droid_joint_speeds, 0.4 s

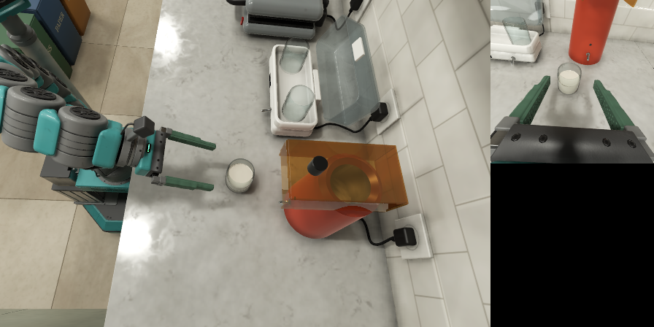R joints 45 -4 6 20 33 23 133, 450 -206 1044, 89 1 -46, 1 -100 0, 80. Torso joints 205. Camera 474 -408 1570, 9 37 -92, 99 1 10

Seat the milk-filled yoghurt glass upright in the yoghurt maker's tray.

[-0.10, 0.02, -0.06, 0.00, 0.09, -0.05, 0.04, 0.00, 0.000]
